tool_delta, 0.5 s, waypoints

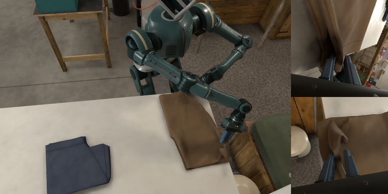R 409 1049 466, -32 80 -51, -90 -42 -10, 20. L 240 1053 785, -79 58 -18, -57 -81 -9, 20. Base. Camera 1086, 0 82 58, 100 0 0

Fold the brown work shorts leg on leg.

R496494481502500500503 L500483465500500500503 B500500500
